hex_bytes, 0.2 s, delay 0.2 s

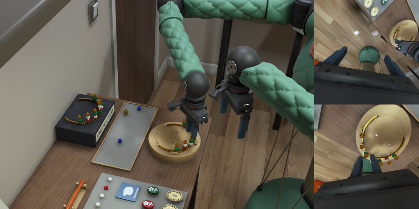R 153 1039 1175, 0 100 0, -50 0 87, 24. L 246 828 983, 0 100 0, -31 0 95, 110. Base. Camera 1948, 2 62 79, 100 -3 0

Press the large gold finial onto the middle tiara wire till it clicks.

8EDA2483680F7FF8B6C7680280E7FE800800800000800800800
